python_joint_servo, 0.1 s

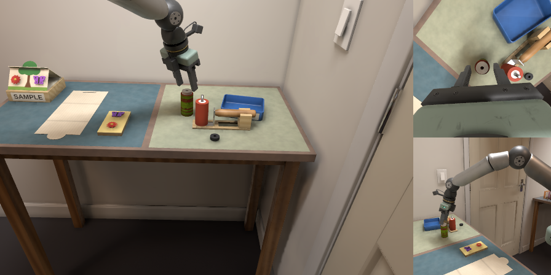R joints 25 52 -25 70 27 45 -16, 595 -449 106, 24 -20 -95, -63 -78 0, 52. Torso joints 516. Base. Camera -255 -507 466, 84 -1 -55, 1 -100 4
arm.servo_j([0.440, 0.907, -0.434, 1.223, 0.473, 0.787, -0.274])
arm.gripper.move(0.052)
torso.move(0.516)
base.move(0.000, 0.000, 0.000)

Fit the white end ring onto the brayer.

arm.servo_j([0.444, 0.922, -0.425, 1.230, 0.478, 0.762, -0.280])
